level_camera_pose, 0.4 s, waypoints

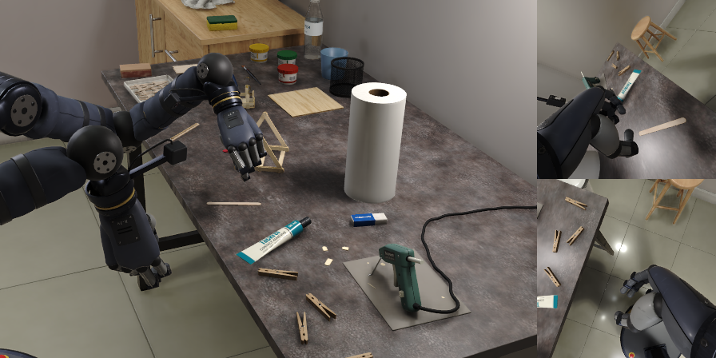R -160 654 938, 10 71 69, 26 65 -71, 33, tips 15 23 124, 24 70 125, 6 71 125, -10 40 66, -22 39 60. L -37 721 1308, 26 97 -3, -25 9 96, 17, tips 17 -24 106, 17 -69 108, 6 -44 75, -10 -40 66, -22 -39 60. Camera 789, 1 49 87, 100 -2 0
R460663485510571569526565429033t500500500i500500500m500500500r500500500l500500500 L491680577526597497475509596017t500500500i500500500m500500500r500500500l500500500

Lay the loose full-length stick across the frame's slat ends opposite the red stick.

R457663496534541585497590457017t501508498i499495499m500495499r500501499l501500500 L494688579501600500498500600015t501498500i500503500m501501500
